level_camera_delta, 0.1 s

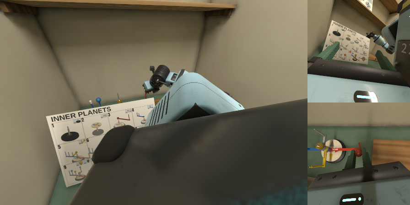R -36 370 628, -34 76 55, 83 -2 55, 19. L -183 371 -52, 2 -29 96, 98 -18 -7, 110. Base. Head -80 37. Camera 552, 0 60 80, 100 0 0

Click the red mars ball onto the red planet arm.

R498501503500500500481 L500500500 B500500500
